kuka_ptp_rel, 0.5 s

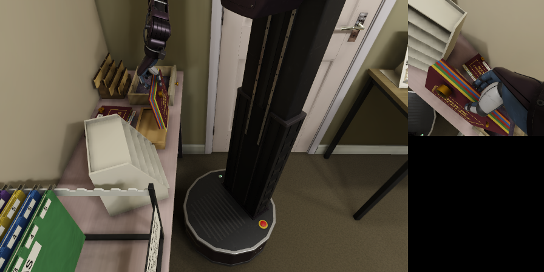R joints -1 70 -56 128 12 -67 99, 245 -264 972, -26 14 -95, 84 -46 -30, 23, tips 12 16 105, 21 52 105, 5 52 105, -8 36 47, -18 35 43. Torso joints 918. Base. Camera 535 455 1466, -42 -57 -70, -82 57 3

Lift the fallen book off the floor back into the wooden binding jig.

PTP_REL {A1 6.26, A2 -0.16, A3 1.33, A4 -9.66, A5 18.88, A6 6.41, A7 -10.89}
GRIP(8.1)
